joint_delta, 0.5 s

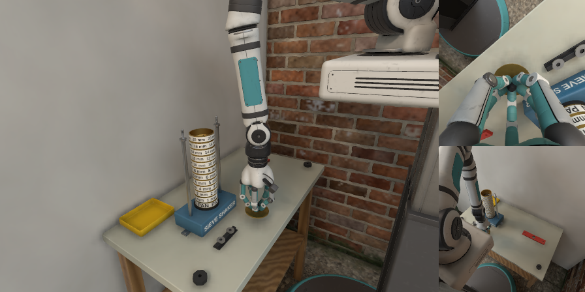R joints -30 67 122 -1 -9 31, 335 161 64, 0 0 -100, 100 0 0, 13, tips 0 -14 147, 14 -4 146, 9 12 146, -8 12 146, -14 -4 146. Torso joints 890. Base. Camera 20 763 543, 56 -74 -37, -81 -59 -4

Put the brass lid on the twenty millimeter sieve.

R501417546496537503487t500511494i488504493m492490493r507488492l513504492 B500500500
